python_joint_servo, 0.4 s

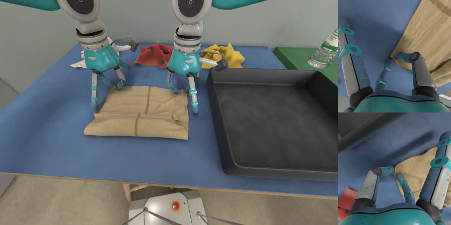R joints 67 29 -82 85 73 -74 -26, 441 -96 13, -1 1 -100, -13 99 1, 11, tips 0 -10 123, 96 0 109, 0 14 124, -96 0 108. L joints 71 28 -86 74 -100 69 -55, 489 113 13, 0 0 -100, -45 -89 0, 11, tips 0 15 123, 96 0 109, 0 -9 123, -92 0 112. Torso joints 492. Base. Head -9 52. Camera 150 -11 279, 61 -9 -78, -15 -99 0
right.servo_j([1.168, 0.506, -1.439, 1.487, 1.271, -1.289, -0.462])
right.gripper.move(0.011)
right.move_thumb(0.000, -0.010, 0.123)
right.move_index(0.096, 0.000, 0.109)
right.move_middle(0.000, 0.014, 0.124)
right.move_ring(-0.096, 0.000, 0.108)
left.servo_j([1.243, 0.483, -1.508, 1.283, -1.748, 1.210, -0.960])
left.gripper.move(0.011)
left.move_thumb(0.000, 0.015, 0.123)
left.move_index(0.096, 0.000, 0.109)
left.move_middle(0.000, -0.009, 0.123)
left.move_ring(-0.092, 0.000, 0.112)
torso.move(0.492)
base.move(0.000, 0.000, 0.000)
head.move(-0.150, 0.902)

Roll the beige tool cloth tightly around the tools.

right.servo_j([1.167, 0.505, -1.442, 1.482, 1.269, -1.290, -0.465])
right.gripper.move(0.005)
right.move_thumb(0.000, -0.004, 0.123)
right.move_middle(0.000, 0.015, 0.123)
left.servo_j([1.241, 0.481, -1.511, 1.277, -1.750, 1.210, -0.963])
left.gripper.move(0.003)
left.move_thumb(0.000, 0.016, 0.123)
left.move_middle(0.000, -0.001, 0.125)
left.move_ring(-0.095, 0.000, 0.109)
